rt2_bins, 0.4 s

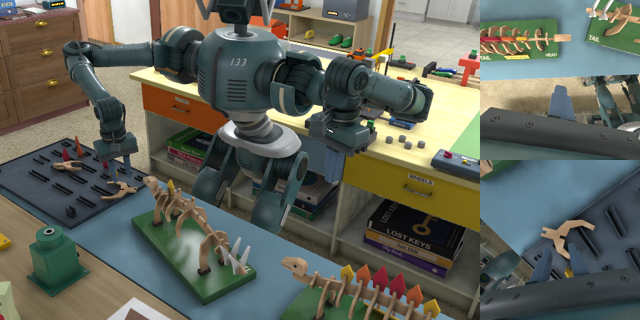R 398 -149 59, -5 3 -100, 91 -41 -6, 30. L 370 476 279, 0 0 -100, -29 -96 0, 0. Base. Camera 1121 774 745, -72 -50 -49, -58 81 3

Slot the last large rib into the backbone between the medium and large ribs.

0 127 128 116 129 129 128 185 128 128 128 128 128 128 255 128 128 128
